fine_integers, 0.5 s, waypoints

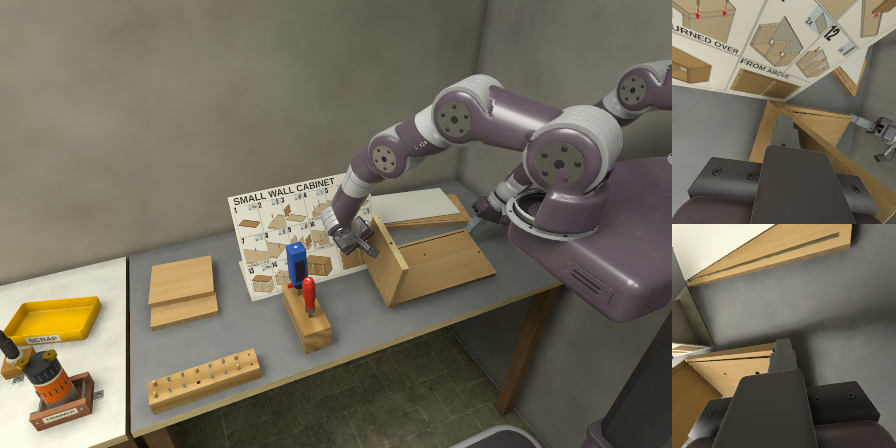R 548 -113 859, 27 42 -86, -14 -87 -47, 0. L 536 271 926, 37 -53 -77, -2 -83 56, 0. Base. Camera -307 698 1659, 76 -31 -57, -39 -92 -2
54774,-11345,85927,-26359,2836,-3246,0,53587,27068,92594,25065,1246,4840,0,0,0,0

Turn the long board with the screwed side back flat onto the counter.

52569,-10863,82119,-27367,3140,-3795,0,53397,26780,88584,24727,1150,4948,0,-6,0,0
